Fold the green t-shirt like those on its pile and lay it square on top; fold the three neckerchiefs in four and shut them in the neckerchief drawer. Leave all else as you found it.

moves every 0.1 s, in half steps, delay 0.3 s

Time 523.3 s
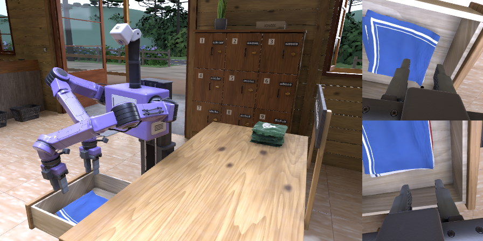C516 R398649524502600497411503545041e346545571 L378649485510599513410503544041e450565480

R522448490 L522448490e535474496
R508480497502500501500
hold
hold
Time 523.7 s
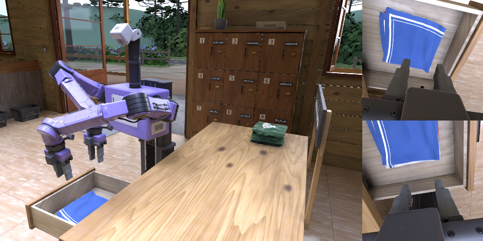C516 R406631521499600498410500544041e352536572 L386631482507599515410500544041e462554477

hold
R470506504496500489500 L518488495497500501504
R438514507491500481500 L535476492495498502509
R410520509488500473500 L547466489494498504500
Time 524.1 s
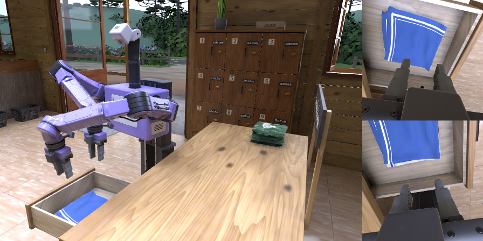C516 R405630520499600499410500545041e353535572 L385631482507599515410500544041e462554477

R399520513487500470500e385558592 L552464488495498502505
R399520513486500467500 L552464487495498502500
R399520513486500467497 L555464486493496501505
R398520511487500470500 L555464486493496501500e564482499
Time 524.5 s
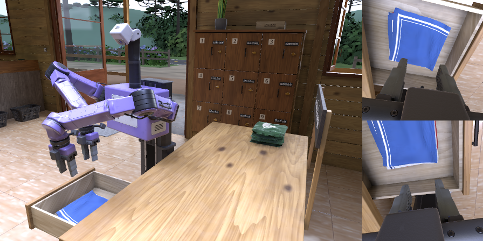C516 R396632521509599494411511544041e343538578 L391627480506599513410500543055e467551476

R400524511487500470500 L554464487493496501505
R407534510486500469500 L555468490495496502500
R416548510485500467500 L556472493495496502505
R422558511485500467500e468592580 L558474494494494504500
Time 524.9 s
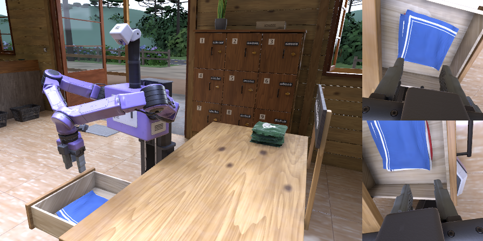C516 R380635523527595487415530542038e327550596 L399621478504599509409500542065e477547476

R425564510484500468497e477592569 L558476494492494503505
R425566510484502468500 L558478494493494501500
R425566510484502468500 L558478494493494501505
R424566511484502468500 L558478494493494501500e566506510
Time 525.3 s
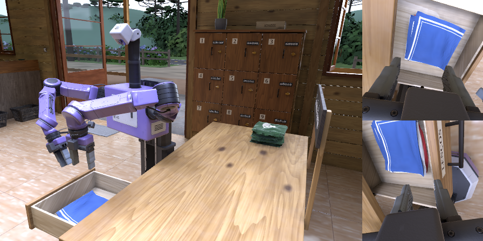C516 R366643525544587479422549539037e319563610 L408617476502600506408500539075e488545476

R428564509484500468500 L556478493495494502505
R448566503484500473500 L552482497495494502500
R472568498487500476500 L547488499497494501504
R494570495489500482500 L540492503
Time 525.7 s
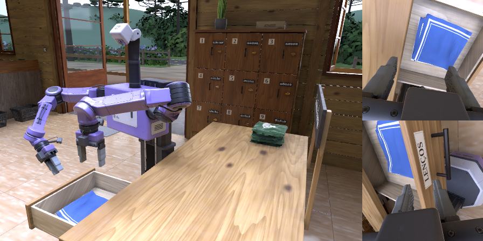C516 R353655527561574471434567534035e318579620 L419613475500600501407500536085e502545478

R502570492492500483497 L539494502501496498505
R504570491492502483500 L538494504501496498500
R504568491491502485500 L536496503
R503550495494502489500 L525498503
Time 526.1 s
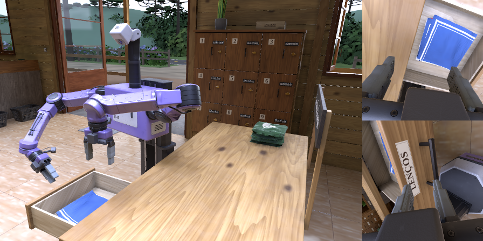C516 R349664527568565467442576529035e318586618 L425611475499600500406499533094e508546479

hold
hold
L502500501
hold
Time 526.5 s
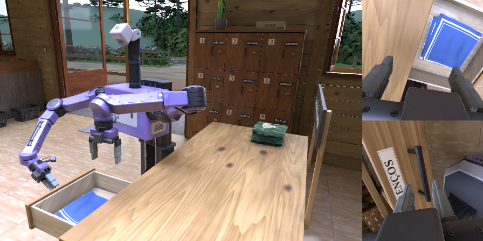C516 R350675526573557464449582526032e320595614 L430610475500600500405500532094e514548481

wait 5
R498502499
hold
hold
hold
hold
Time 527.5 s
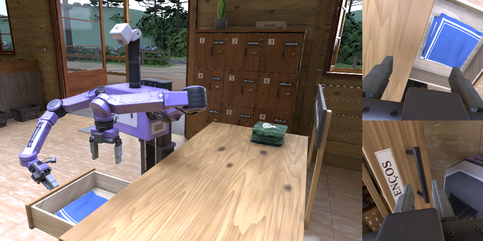C516 R350675526573557463449582526032e320595614 L431610476500600500405500532094e514548481

R509506495
R517512492
R526518488
R528520487
R528520487
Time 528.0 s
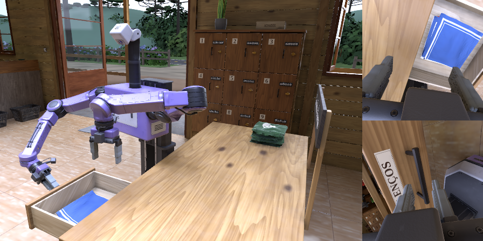C516 R350676525573557463449582526032e321596613 L431610476500600500405500532094e514548481

R528520487e508518488
R528520487
R526518486
R518512489
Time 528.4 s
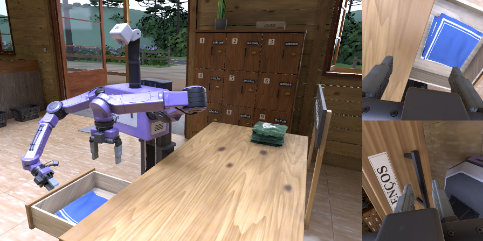C516 R355679523573557464449582526032e322598610 L431610476500600500405500532094e514548481

hold
hold
R500500500500500500482
hold
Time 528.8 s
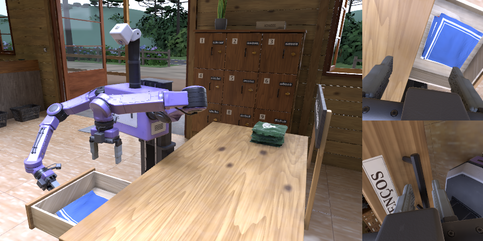C516 R358681521573557464449582526032e323600608 L431610475500600500405500532094e514548481

hold
R500500500
R500500500500500500486
hold
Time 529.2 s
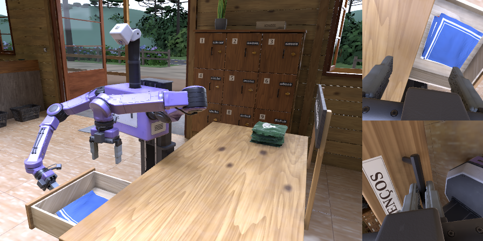C516 R358682521573557464449582526014e323600608 L431610476500600500405500532094e514548481

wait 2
R505498498
R511500494
R522500490
R533500485500500500500
R550500477 L503500499
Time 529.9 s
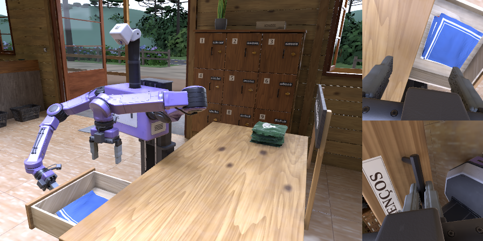C516 R358682521573557464449582526012e323600608 L431610476500600500405500532094e514548481

R564500470
R576500464
R582500461
R584500461 L503500497500498500500
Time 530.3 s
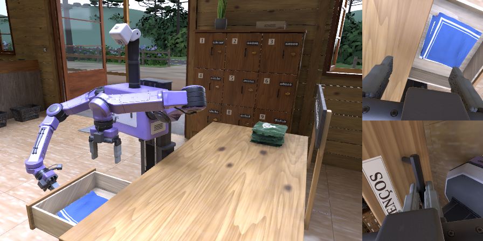C516 R361682519573558464448582526012e323600606 L430610476500600500405500532094e514548481

R584500461e518514462
R582500461e519516464 L502502496
R581500462
R582502461 L501502498
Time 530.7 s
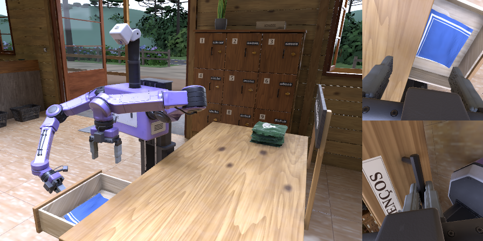C516 R370682515573558463448581526012e324600602 L430610476500600500405500532094e514548481

R582502461
R582502461
R581502462
R581502462
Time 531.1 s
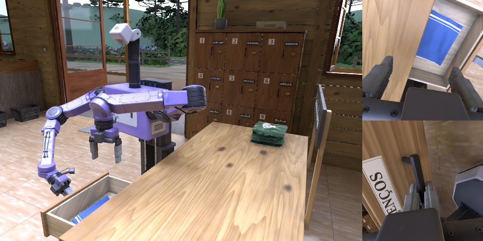C516 R382682509573558463448582526012e327602595 L430610476500600500405500531094e514548481

R581502462
R582502461
R582502461
R581504462
